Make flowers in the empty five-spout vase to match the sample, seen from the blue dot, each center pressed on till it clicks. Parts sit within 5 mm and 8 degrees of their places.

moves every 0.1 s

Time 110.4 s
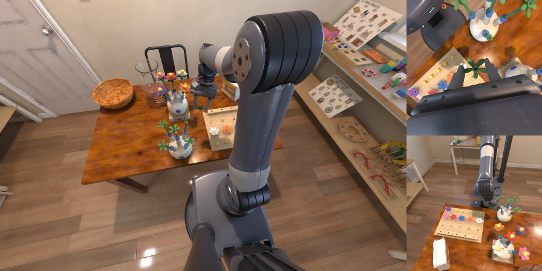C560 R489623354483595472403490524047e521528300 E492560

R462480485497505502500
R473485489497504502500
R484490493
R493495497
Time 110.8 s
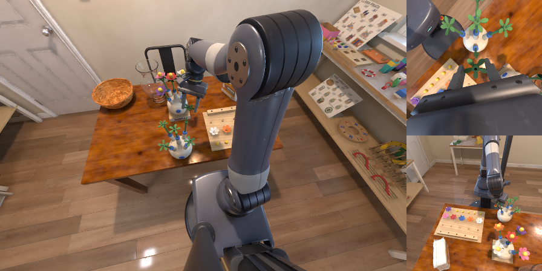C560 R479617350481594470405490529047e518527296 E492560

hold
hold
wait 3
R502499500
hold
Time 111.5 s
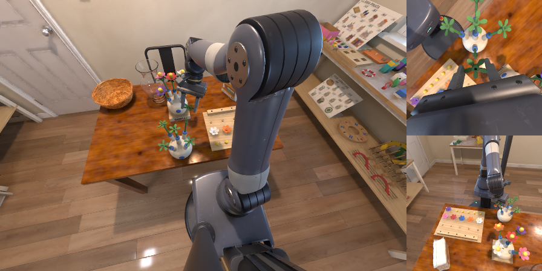C560 R479617350481593470405489529047e518527296 E492560

hold
hold
R500503499500501500500
R499508498499502499500
R498514496
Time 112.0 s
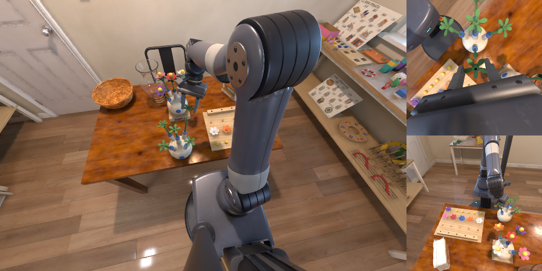C560 R479619350481593470405490530047e518527297 E492560

R496518494500501499500
R496519493
R497516494
R498512496500500500500
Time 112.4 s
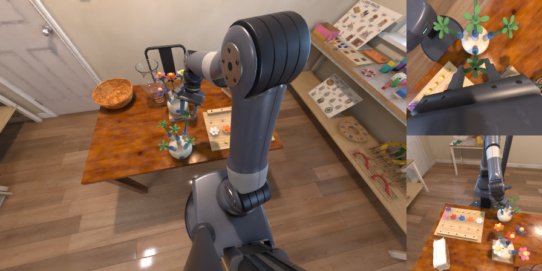C560 R477627348481594470405491531047e516528299 E492560

R499510496
R498513496
R497515495
R497514495
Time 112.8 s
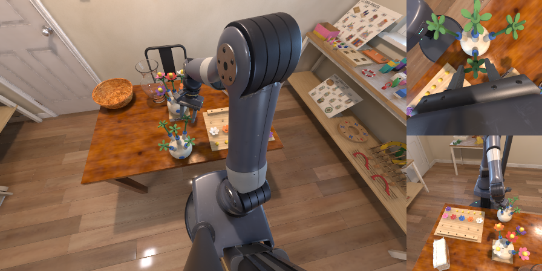C560 R476633346482594470405492531047e515529300 E492560

R498511496
R500506497
hold
hold
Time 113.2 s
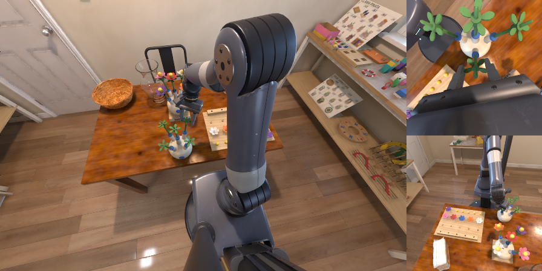C560 R475636345482594470405491531047e514529301 E492560

hold
R500500500500500500511
hold
hold
R501500499
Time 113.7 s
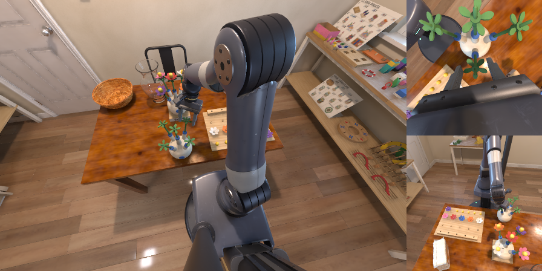C560 R475636345482594470405491531058e514529301 E492560

R502497500
R503493502
R504485504
R506476506
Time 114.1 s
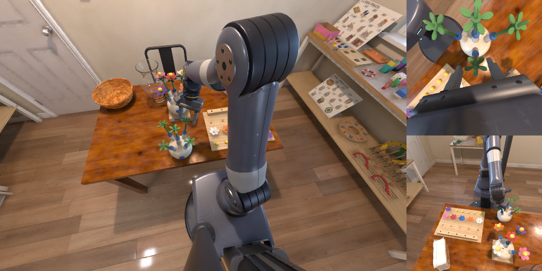C560 R476633346482594470405491531058e515529300 E492560

R516474508501500500511
R531482508502500499500
R544495506503500498500
R549509504503500497500
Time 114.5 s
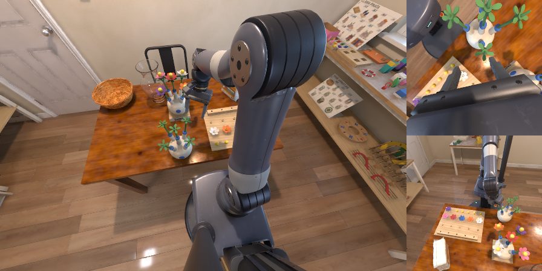C560 R485625349482594472405491531069e520527296 E492560

R549517502503500497500
R549521502503500497500
R550522502504500497500
R550522502504501497500
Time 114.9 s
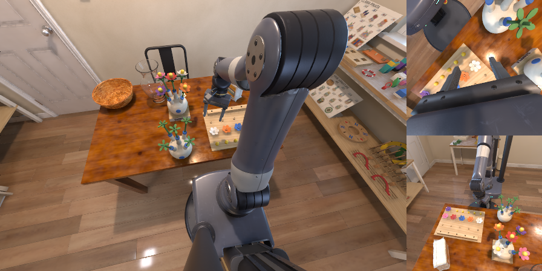C560 R509634351486596477405494531069e526526297 E492560

R550522502504501497500
R549522503504500497500
R549522503504500497500
R549522502504500497500
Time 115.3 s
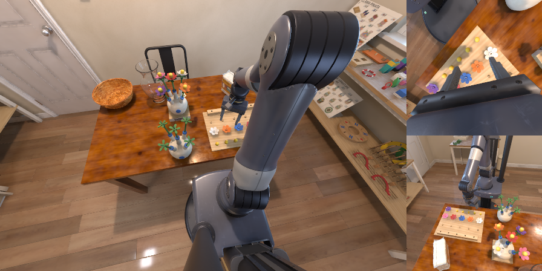C560 R530643352489598483405495532069e532528301 E492560

R550522502504500497500
R549522502504500497500
R550522502504500497500
R550522503504500497500
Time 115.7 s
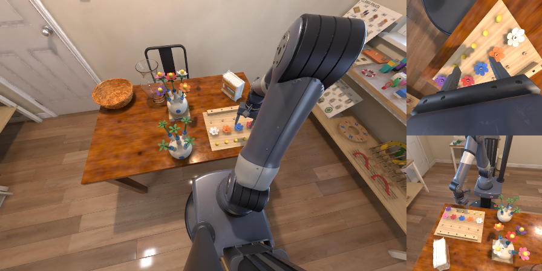C560 R552653353492599488405496532069e541531306 E492560

R550521503504500497500
R549521502503501497500
R549522502504501496500
R549522503504500496500
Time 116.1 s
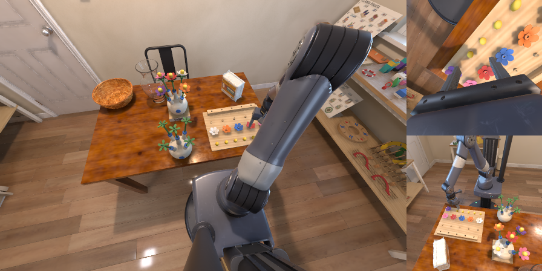C560 R573663354496600494405498532069e552537312 E492560

R547521503504500497500
R543519503503500498500
R534514502503500498500
R523510501502500498500
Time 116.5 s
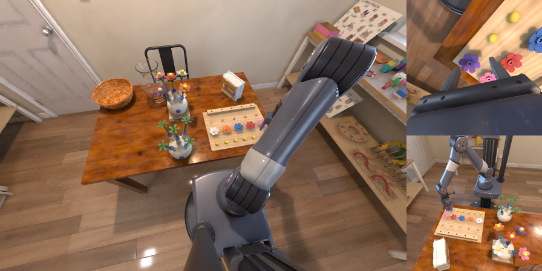C560 R591671355498600498405499532069e563543315 E492560

R512505500
R504502500
hold
hold
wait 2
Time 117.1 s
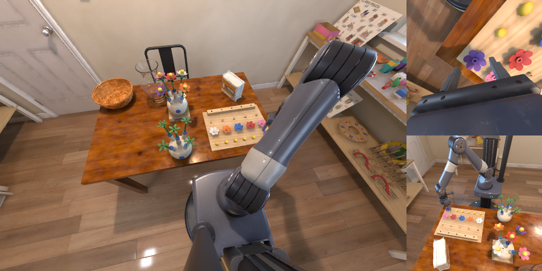C560 R594672355499600499405500532069e565545316 E492560

R498499500
hold
hold
hold
R500503499
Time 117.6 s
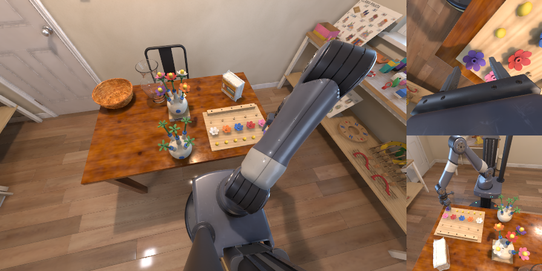C560 R594672355499600499405500532069e565545316 E492560

R499507499
R499513500
R499516500
R499514500
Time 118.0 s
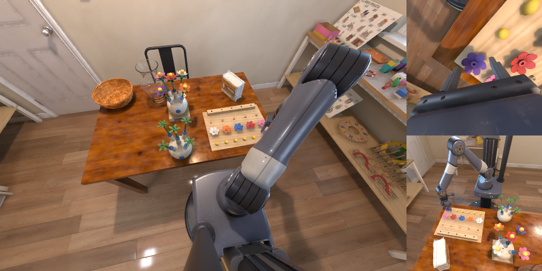C560 R593677355499600499405500532069e567548318 E492560

R499509500
R500504500
hold
hold
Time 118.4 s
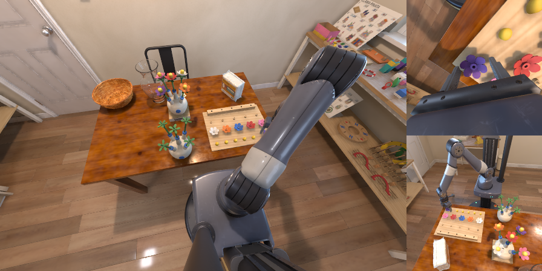C560 R593680355499600499405500532069e568549320 E492560

R500500499501500500476
hold
hold
hold
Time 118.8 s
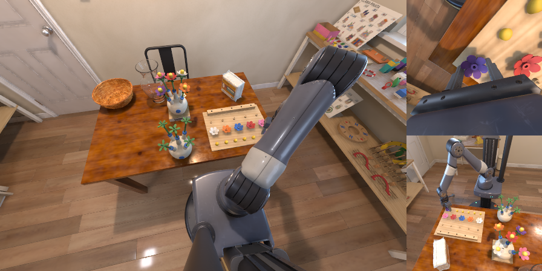C560 R593680355499600500405500532053e568549320 E492560

hold
hold
R499494500500500500492
R499486500
R493478497500499499500
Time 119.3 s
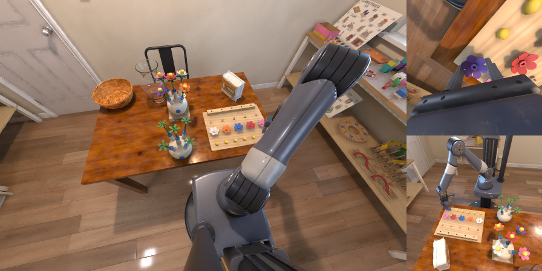C560 R593676355500600500405500532052e567547318 E492560

R480471493500497499500
R468469489501495498500
R458472486502494497500
R453475484502493497500
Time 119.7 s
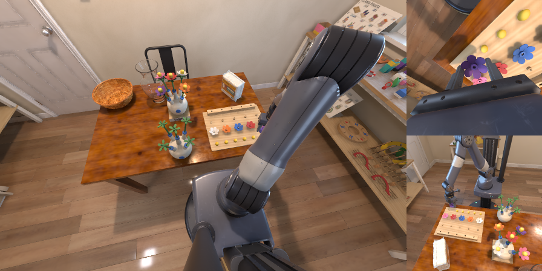C560 R578664350504600502403503524052e555536310 E492560

R453476484501493498500
R453476484501493498500
R452476484502493498500
R453476485502493498500
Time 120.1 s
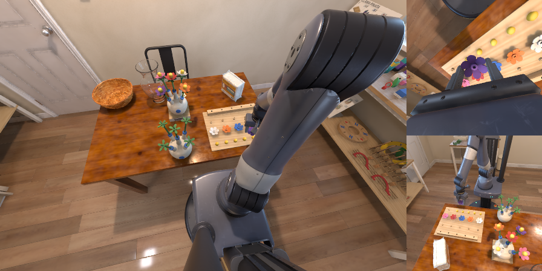C560 R558653343508600505401507514052e540527296 E492560

R453476485502493498500
R452476485502493498500
R452475484501493498500
R452475484501492498500
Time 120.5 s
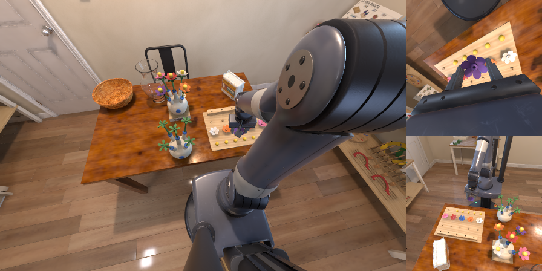C560 R537642337512599509401511503052e530522277 E492560

R453476485502493499500
R452476485502493498500
R452476485501493498500
R452476485501493499500
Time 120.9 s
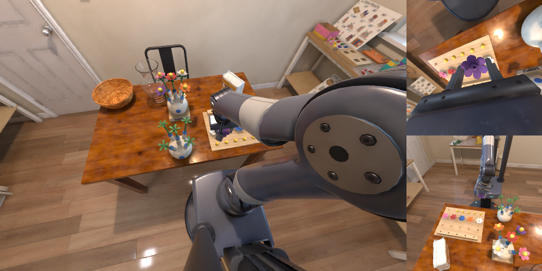C560 R517632330515598514401516493052e531521262 E492560

R452475485501493499500
R451475485501492498500
R451476485501493498500
R451478485501493498500
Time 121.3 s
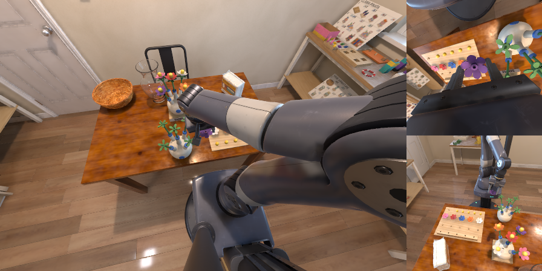C560 R496622323517597518404520483052e536522259 E492560

R449482485501492498500
R448485484501492498500
R449487484501493497500
R448487484502492497500
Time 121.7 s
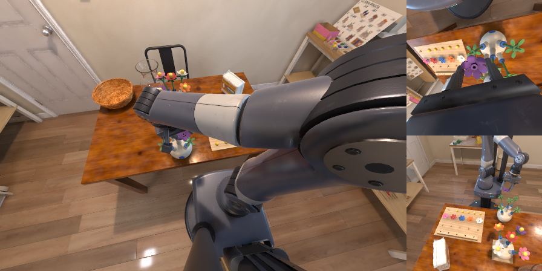C560 R474615316519595523407525472052e531521266 E492560

R447487484502492498500
R449488484501493498500
R453489486501493497500
R463491489501494498500
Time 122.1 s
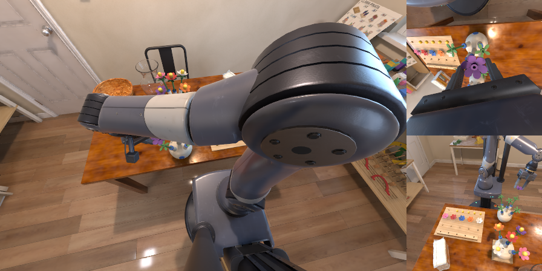C560 R453610309520594528412530463052e518522270 E492560

R475494492501496499500
R487497496
hold
R500499500
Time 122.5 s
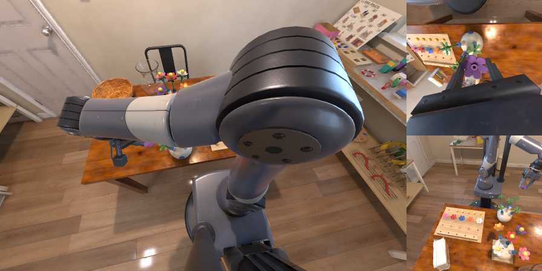C560 R448609308520594529413531461052e512523271 E492560

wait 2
R501500500
hold
R503500501
hold
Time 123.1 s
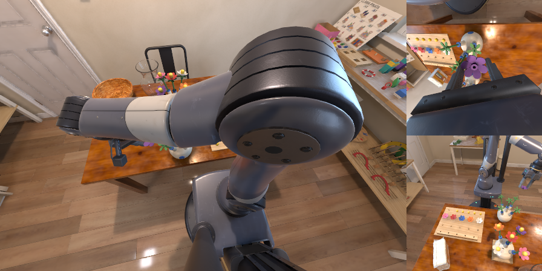C560 R448609308520594529413531461052e513523271 E492560

hold
hold
R502503499
R503508499500500499500
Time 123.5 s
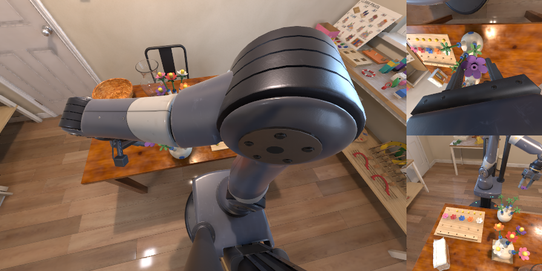C560 R448610308520594529413531461052e513523271 E492560

R504514501501500499500
R505520503501500499500
R506524505
R506524507
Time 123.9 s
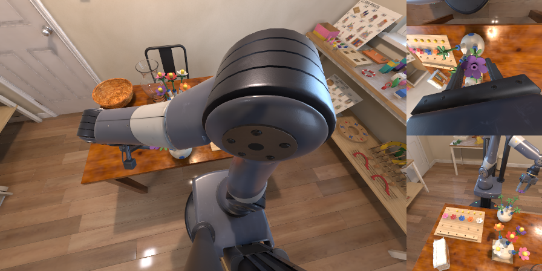C560 R450619309522593530414533461052e509523272 E492560

R506521507
R505517506
R503512504
R503508503
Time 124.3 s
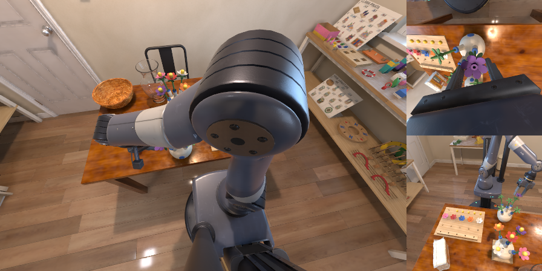C560 R452626311522593530414533461052e507524274 E492560

R503508503
R504510503
R503510503
R503508503
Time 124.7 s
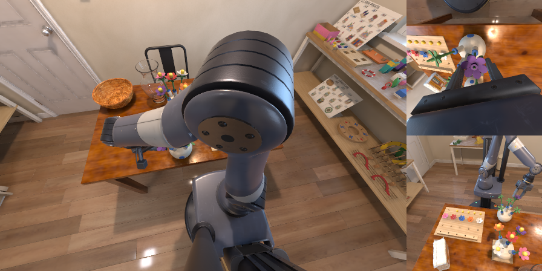C560 R453631313522593530414533461052e505525275 E492560

R502504502
hold
hold
R502501501500500500512
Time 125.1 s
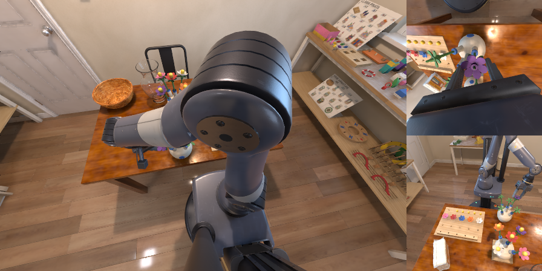C560 R453631313521593530414532461054e504525275 E492560

hold
hold
hold
R500494498
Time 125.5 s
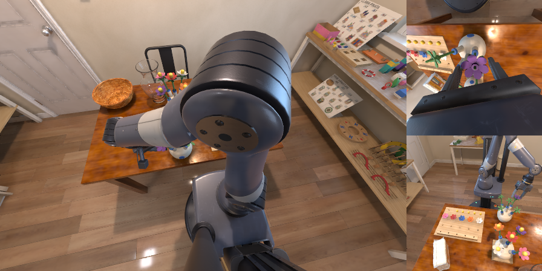C560 R453631313522593530414532461064e504525275 E492560

R497484495
R504476497500499500505
R520473504499498501500
R534475513497498501500
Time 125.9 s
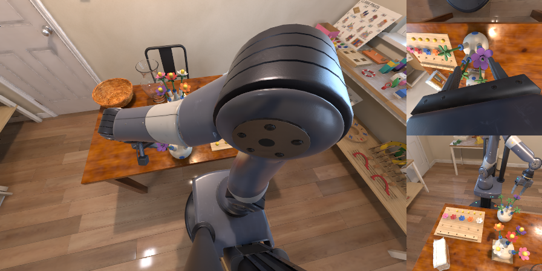C560 R458621313520594529414531459064e512523273 E492560

R543482519497498501500
R548491522497498501500
R549501523497498502500
R551506524497497502500
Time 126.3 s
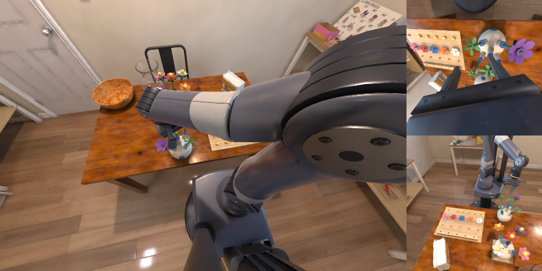C560 R478619323516596524415526455069e528521268 E492560

R550508523497497501500
R549512523497498501500
R548518523497498501500
R547522522498497501500
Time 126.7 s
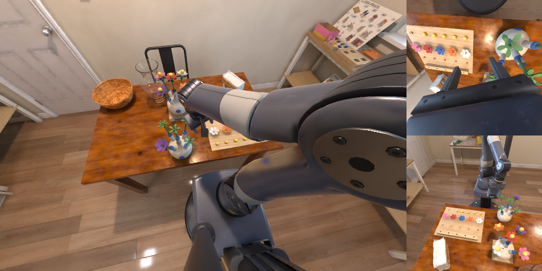C560 R499625333513597520416521450069e532521263 E492560

R546523521498497500500
R546523521497498500500
R547524522497498501500
R547524522498498501500
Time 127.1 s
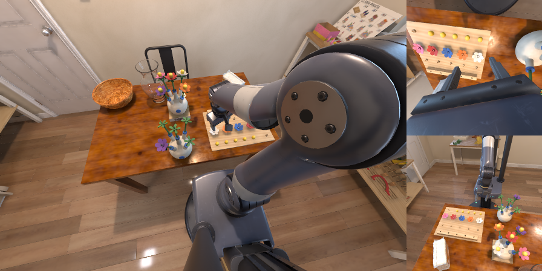C560 R518635342510598516417517446069e529521270 E492560

R546523522497498501500
R545523522497497501500
R546524522498497501500
R546523521498498500500
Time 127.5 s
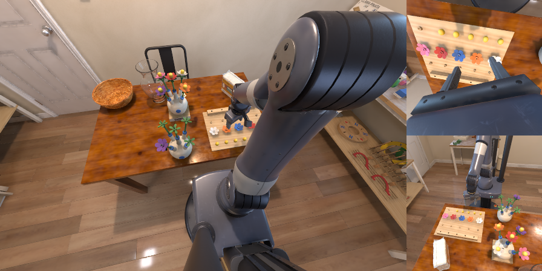C560 R538645351507599512419512442069e530523286 E492560

R547524521497498500500
R546524521497498501500
R546524521497498501500
R546523521497498501500
